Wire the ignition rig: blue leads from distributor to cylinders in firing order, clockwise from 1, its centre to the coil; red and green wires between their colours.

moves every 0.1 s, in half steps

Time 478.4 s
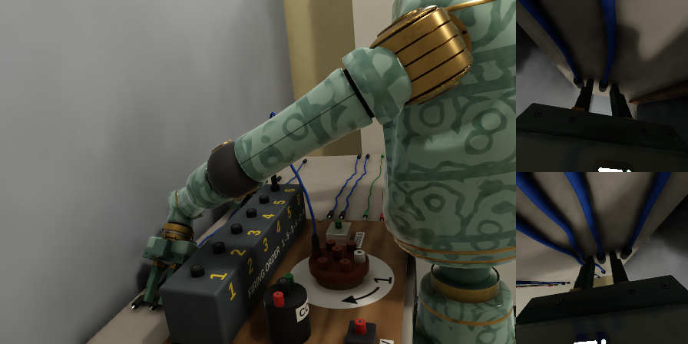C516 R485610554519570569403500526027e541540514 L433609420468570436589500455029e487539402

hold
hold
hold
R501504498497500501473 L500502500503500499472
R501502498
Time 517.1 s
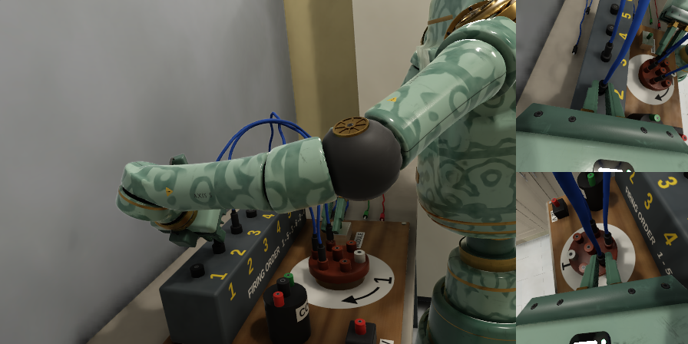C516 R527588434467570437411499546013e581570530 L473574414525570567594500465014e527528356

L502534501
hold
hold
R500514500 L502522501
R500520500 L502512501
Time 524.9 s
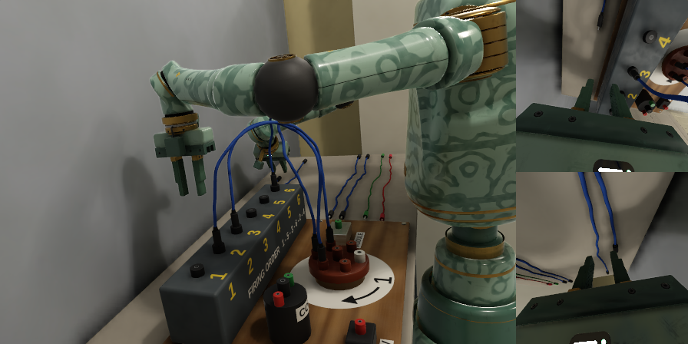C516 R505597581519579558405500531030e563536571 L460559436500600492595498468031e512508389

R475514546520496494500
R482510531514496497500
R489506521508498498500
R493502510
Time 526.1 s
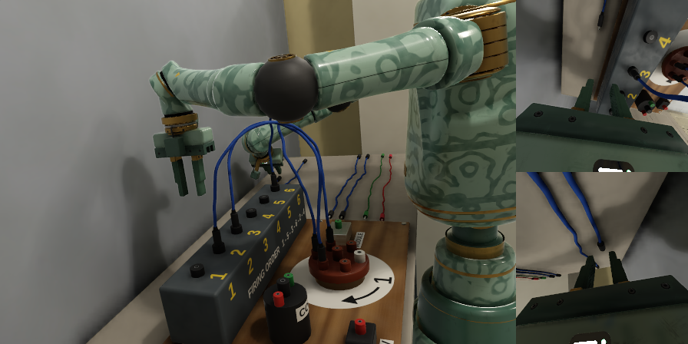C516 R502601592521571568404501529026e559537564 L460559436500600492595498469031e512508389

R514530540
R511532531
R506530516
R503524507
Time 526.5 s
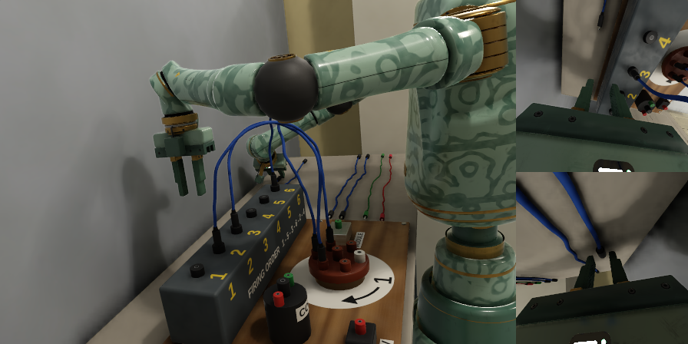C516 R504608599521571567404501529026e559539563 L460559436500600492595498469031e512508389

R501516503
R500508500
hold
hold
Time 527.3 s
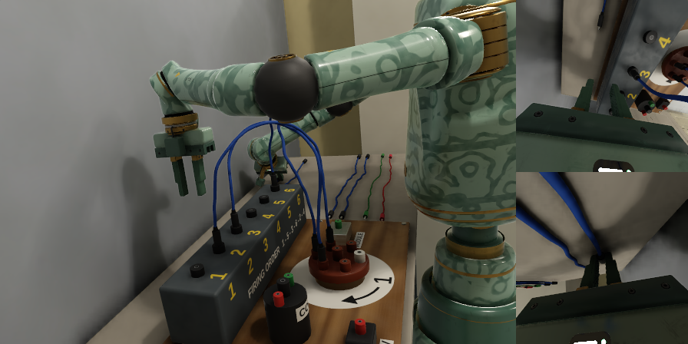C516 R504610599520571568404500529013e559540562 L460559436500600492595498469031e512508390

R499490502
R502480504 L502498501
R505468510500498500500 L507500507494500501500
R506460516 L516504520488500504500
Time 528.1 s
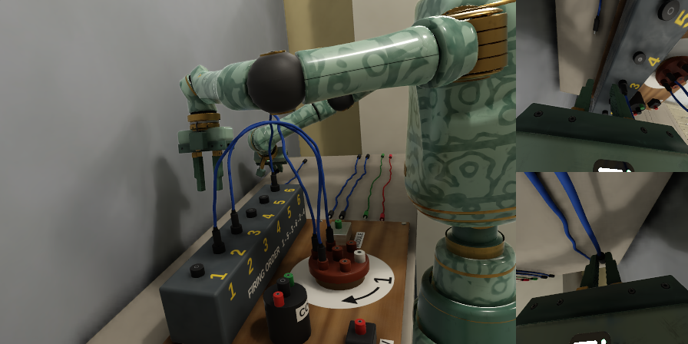C516 R505601599518571569403500525013e563538571 L468562449494596474596498471031e509506402

R511486464500496500500 L535512568473496509500
R516480465500496500500 L524508556476498508500
R517480473 L513506539482498505500
R515482481498498499500 L505502522488498504500
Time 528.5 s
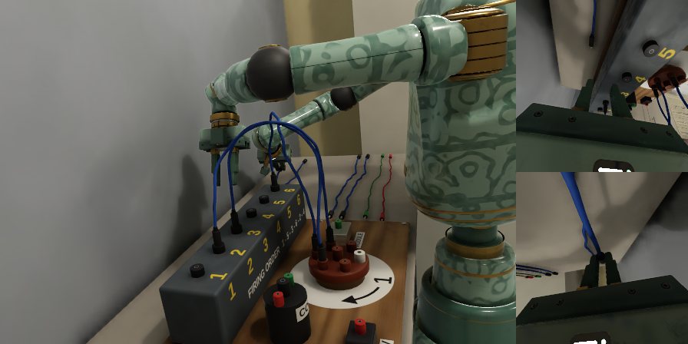C516 R507598592516571569403500522013e566538574 L473564462490590457596498473031e508504421

R508490488 L502500508
R503496495
hold
hold
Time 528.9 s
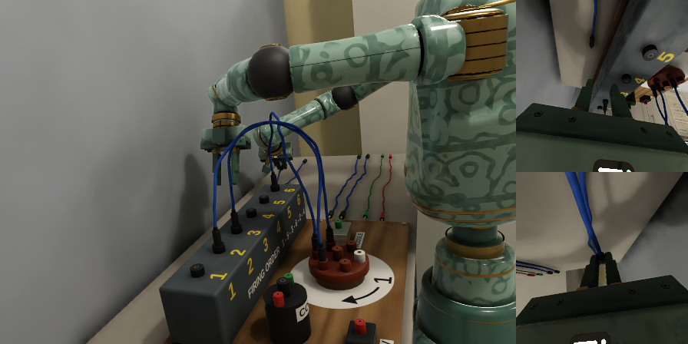C516 R508597590516571569402501522013e567538575 L473565463489588454597499474031e508504423

hold
hold
hold
R500498500
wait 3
B501496499
B504485495
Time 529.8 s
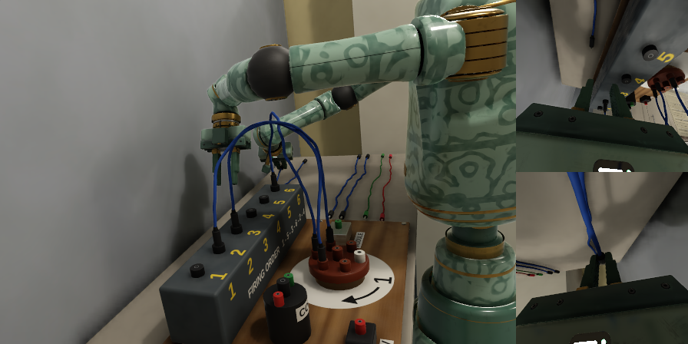C516 R508596591516571569402501522013e567538576 L473565464489588455597499474031e508504424

B508470490
B511458486
B513451484
B513451484
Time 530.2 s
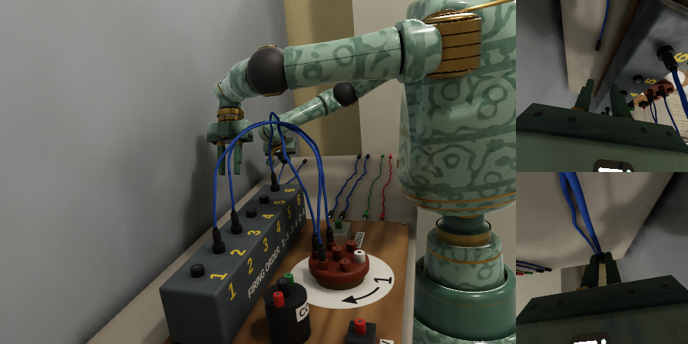C516 R514597613518571568403501526013e572538595 L474565487487588455595499470031e507504445

R501498498 B511458486
B508469490
B504484495
R502496494503500499500
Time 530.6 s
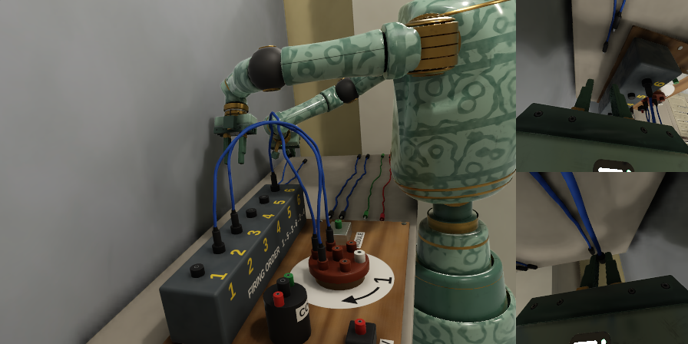C516 R519597631520572567404501529013e577538611 L475565507486588455594498467031e507504463

R500494493
hold
hold
hold
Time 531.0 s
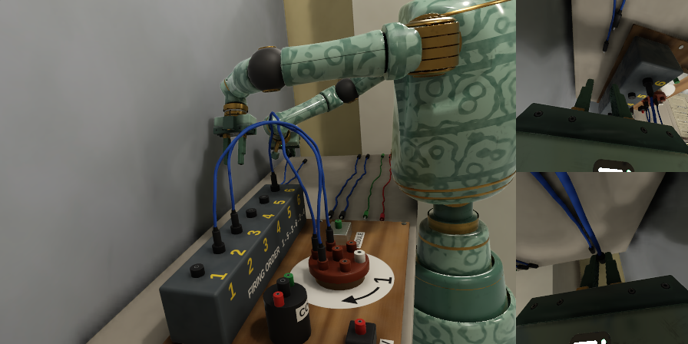C516 R519597630521571568404501528013e576538610 L475565505486588455594499467031e507504463

hold
hold
hold
hold
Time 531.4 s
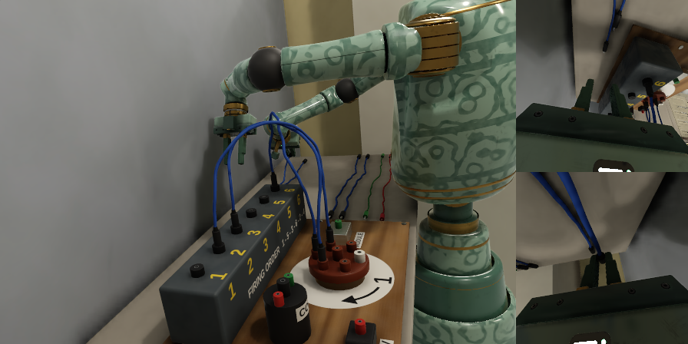C516 R519597630521571568404501529013e576538611 L475565505486588455594499467031e507504463

R496486502 L501508510496500502500
R489472502 L499520521490498505500
R485466505 L499538528484498506500
R484466506 L500552529481498507500
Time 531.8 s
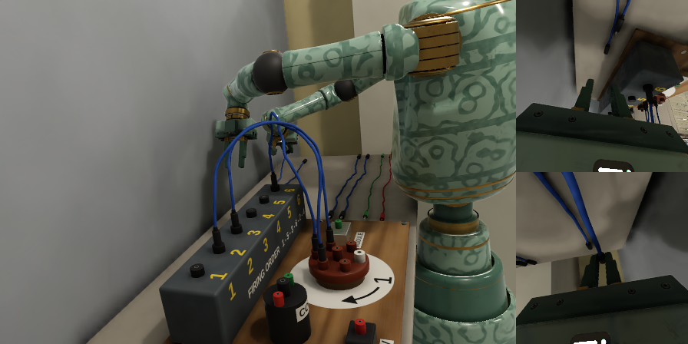C516 R517593630521571568404501528013e575536611 L475568508484586451595499468031e510508472

R485476505 L501568517480498509500
R488488504 L501582506479498510500
R492504502 L503584492480498509500
R497516501 L504578483486498507500
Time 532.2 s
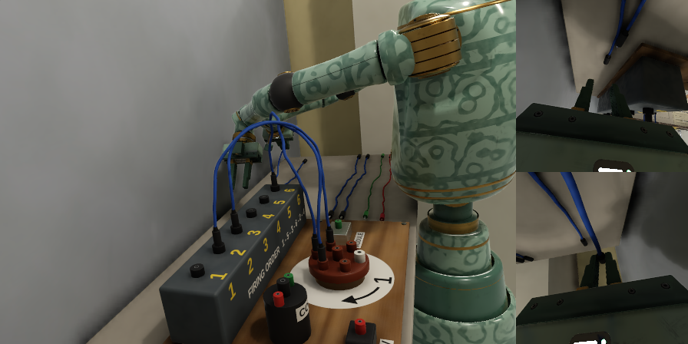C516 R514589632521571568404501529013e573535609 L475586511481574436596499470031e518521486

R500520500 L503564481492500505500
R501518498 L503550481493500503500
R501514498 L501534484
R502510501 L501522491
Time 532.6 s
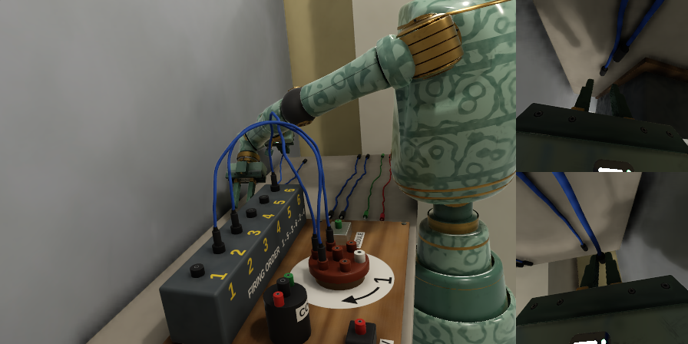C516 R514593631521570568404501528013e573536608 L475597507480570432596500471031e523530489

L500510496
R501500498
hold
hold
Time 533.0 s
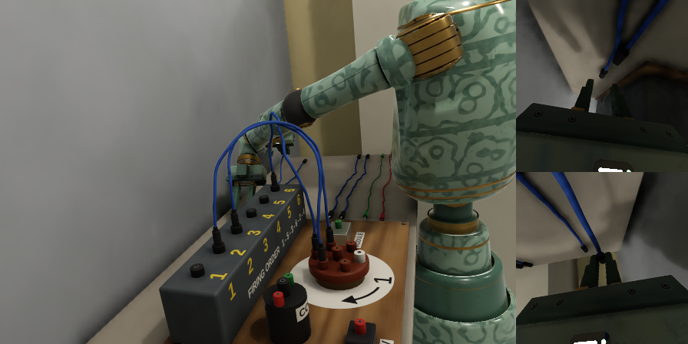C516 R514594632521571568404501529013e573537607 L475599507479570432596500471031e523531489

L497504486500502500495
L495512471
L492524461500504500500
L492532461500506500500
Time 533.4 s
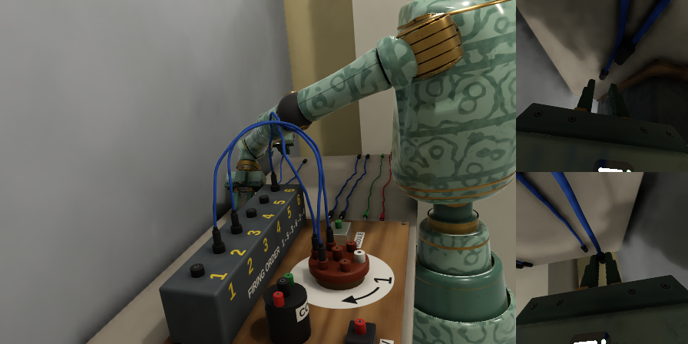C516 R514594632521571568404501528013e573537607 L474603500478570432595500469026e520531483

L492534471
L496530483500504500500
L500524493
L499516497
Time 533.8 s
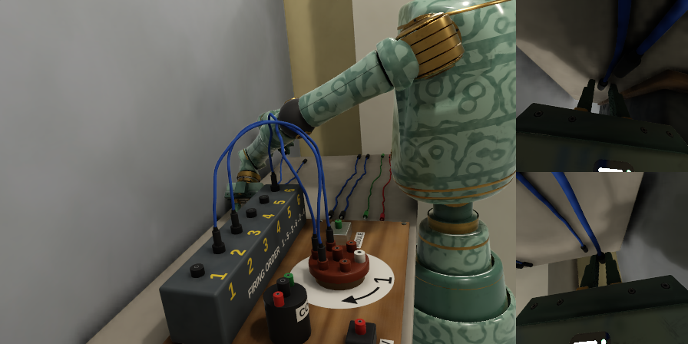C516 R514594632521571568404501529013e573537607 L473609497476570433594500466026e520535481

hold
L502502501
hold
hold
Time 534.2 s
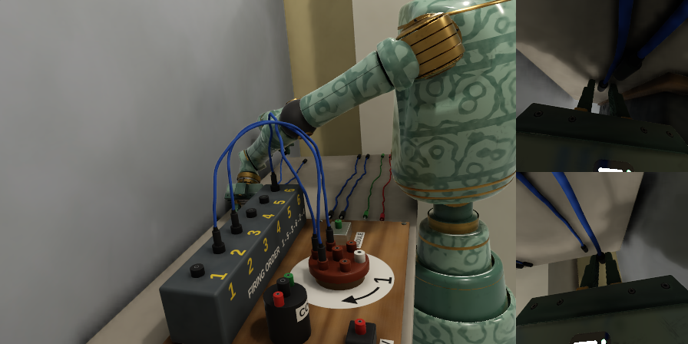C516 R514594632521571568404501528013e573536607 L473609497476570433594500466025e521536482

L502502501500500500475
hold
L503500499
hold
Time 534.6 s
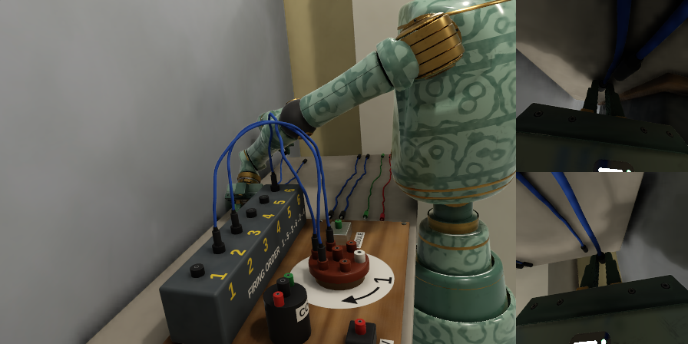C516 R514594632521571568404501529013e573537607 L473609497476570432594500466014e521536482

hold
hold
L502496501
L502486501
L501468506
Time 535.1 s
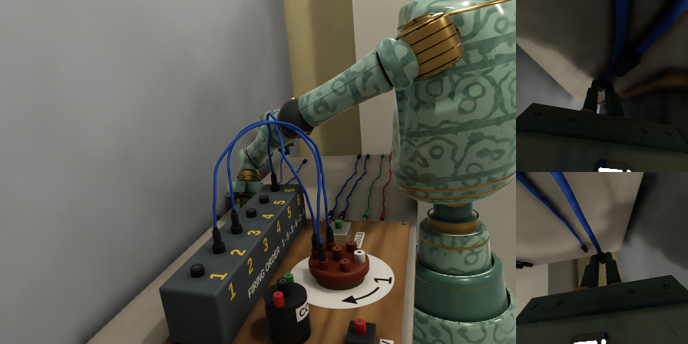C516 R514594632521571568404501529013e573537607 L473608497476570433594500466014e520535481

L502450516
R500496500497500501500 L500432526503498499500e483454501
R498494499494498501500 L497416534506498499500e482444505
R499490494492498502500 L496406536507500497500e483440504
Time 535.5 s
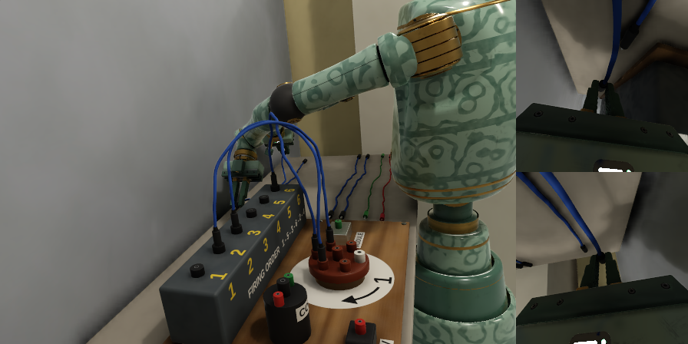C516 R514594631520573566404501528013e573536608 L472591504476572435594501467014e516525480

R499488490489498502500 L495402533509500497500e481438500
R498486482484498502500 L494400527512498496500
R495486475481496500500 L495398518515498495500
R495482468480496501500 L496398507518498495500
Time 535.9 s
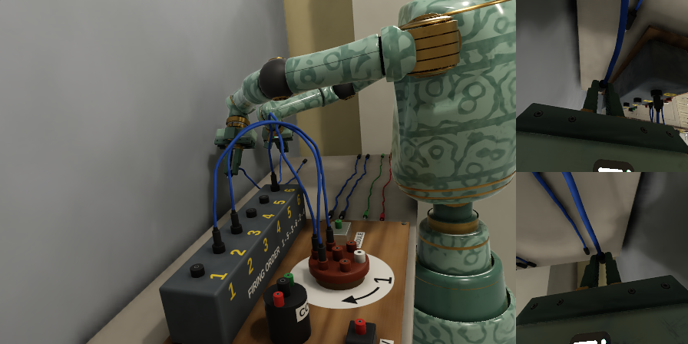C516 R513591627518580557403504525013e574534610 L471569509479579443594501467014e512511477

R494480458476496504500 L496398495520496494500
R493480448472494503500 L499400483523496494500
R493480441470494502500 L501404469526498493500
R493478434467494503500 L502410456527496491500
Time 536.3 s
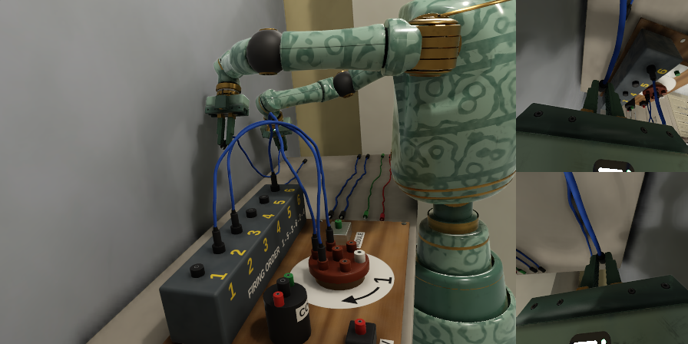C516 R511587615514591539402506520013e575533612 L471548505483589458595503469014e508496463

R490476427467494503500 L503416444528496490500
R492476424467494503500 L505424437530496491500
R492476421467494503500 L506430428529496492500
R491476425469494504500 L507440426526498493500
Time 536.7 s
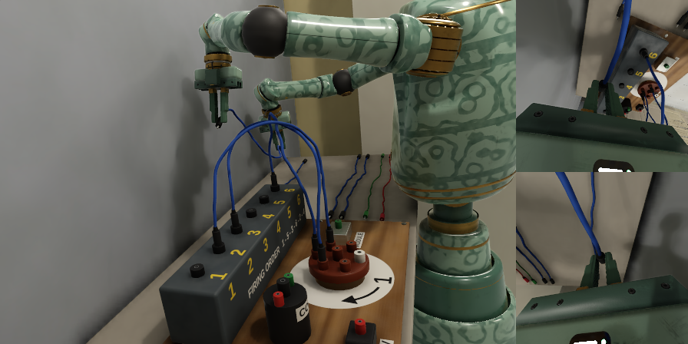C516 R509581598510598517401508513013e574531612 L472531490489597479596504472014e508487440

R493480434472494503500 L507450433522498492500
R495484445477496502500 L507464445517498492500
R496490462486498500500 L504476460513498494500
R498494477490498501500 L502486475508498498500
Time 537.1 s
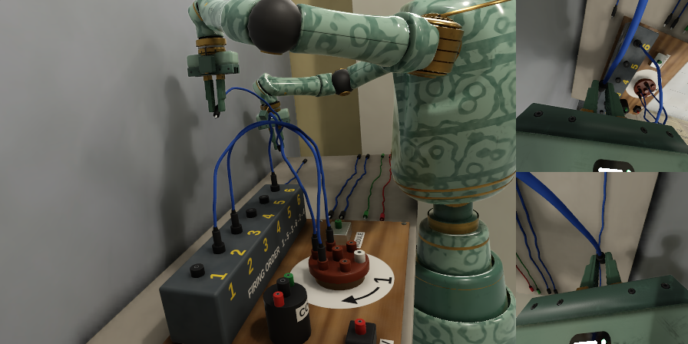C516 R508578588509600502401509509013e572531611 L473524480493599491596504474014e512485424

L500494488
hold
hold
hold
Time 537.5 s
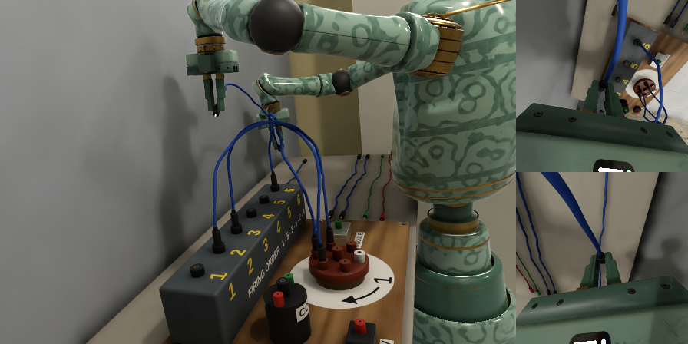C516 R508578587509600501401508509013e572531611 L473524479494599491596504474014e512485423

R501498498
hold
hold
hold
hold
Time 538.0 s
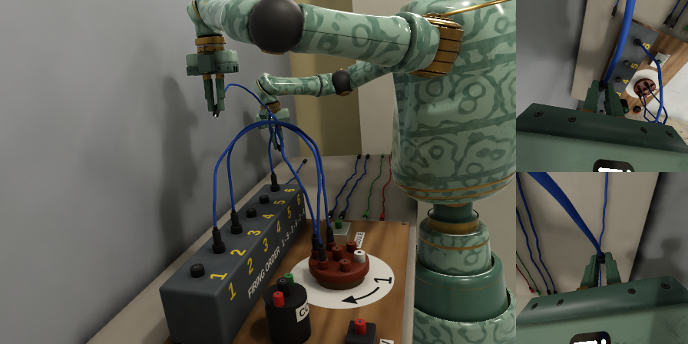C516 R508578587509600501401508509013e572531611 L473524479493599491596504474014e512485423

B500500502
B498503512
B495506529
B491509545
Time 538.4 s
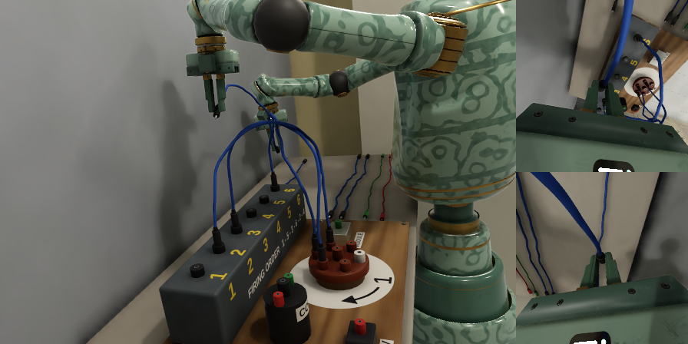C516 R506579584509600501401508506013e568531607 L474524475494599491597504476014e516485417

B489511557
B489512562
B489511561
B490510554
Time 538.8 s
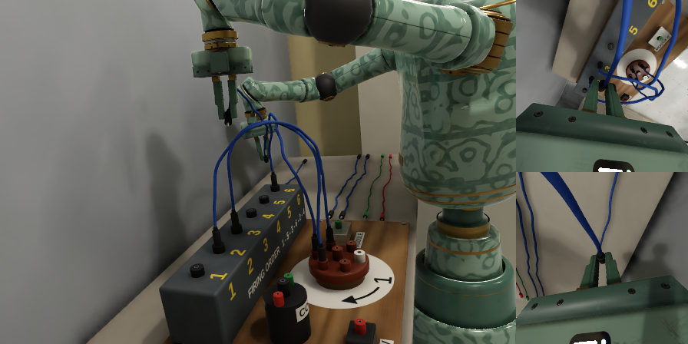C516 R495578553508600503401509487013e552531590 L485524439496599490600504496014e535485393

B492508542
B495506527
hold
hold
